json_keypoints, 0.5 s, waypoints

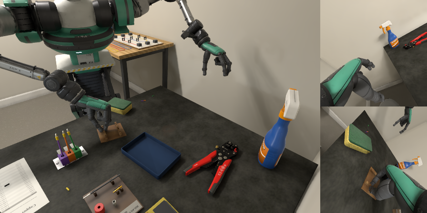R 491 -21 19, 34 0 -94, 2 100 0, 0, tips 15 37 123, 17 53 125, 6 45 63, -10 42 56, -22 42 51. L 466 484 133, 29 -2 -96, -89 -37 -26, 84, tips 15 3 125, 24 -97 125, 6 -96 126, -10 -40 66, -22 -40 59. Base. Camera 1059 -67 457, -76 36 -54, 43 90 0
{"right": {"points": [450.1, -20.2, 132.0, 491.1, -30.6, 19.2, 491.5, -10.6, 19.3], "thumb": [14.7, 37.5, 123.5], "index": [16.8, 52.7, 125.0], "middle": [6.3, 45.1, 62.9], "ring": [-9.9, 42.2, 55.7], "little": [-22.1, 42.1, 50.7]}, "left": {"points": [430.5, 487.2, 247.9, 419.4, 464.7, 119.5, 512.2, 503.8, 147.1], "thumb": [14.9, 3.0, 124.6], "index": [23.8, -96.5, 125.3], "middle": [6.4, -96.4, 125.7], "ring": [-10.1, -40.0, 65.9], "little": [-21.8, -39.6, 59.5]}, "base": [0.0, 0.0, 0.000]}

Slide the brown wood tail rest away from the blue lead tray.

{"right": {"points": [449.6, 1.5, 130.7, 490.4, -9.3, 17.9, 490.7, 11.3, 17.9], "thumb": [18.7, 54.5, 116.5], "index": [20.4, 35.5, 117.2], "middle": [6.3, 45.1, 62.7], "ring": [-10.0, 42.4, 55.5], "little": [-21.8, 42.1, 50.5]}, "left": {"points": [430.6, 487.8, 248.0, 418.9, 465.4, 119.5, 511.9, 504.6, 146.8], "thumb": [15.0, 2.9, 124.6], "middle": [6.4, -96.5, 125.7], "ring": [-10.1, -40.0, 66.1], "little": [-21.6, -39.6, 59.5]}, "base": [0.1, 0.0, 0.000]}
